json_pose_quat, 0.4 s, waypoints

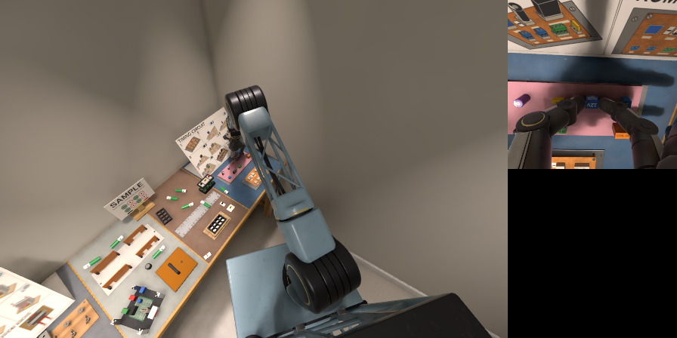R 869 68 35, 1 -2 -100, 66 -75 3, 18, tips 0 -23 176, 30 124 157, 0 18 178, -30 124 157. Base. Camera 15 184 924, 62 -17 -77, -26 -97 0
{"arm": {"position": [0.869, 0.068, 0.035], "rotation": [0.012, 0.936, 0.353, 0.003], "gripper": 0.018, "thumb": [0.000, -0.023, 0.176], "index": [0.030, 0.124, 0.157], "middle": [0.000, 0.018, 0.178], "ring": [-0.030, 0.124, 0.157]}, "base": [0.000, 0.000, 0.000]}

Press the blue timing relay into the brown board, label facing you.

{"arm": {"position": [0.869, 0.068, 0.034], "gripper": 0.000, "thumb": [0.000, -0.009, 0.171], "index": [0.030, 0.117, 0.163], "middle": [0.000, -0.002, 0.170], "ring": [-0.030, 0.117, 0.163]}}
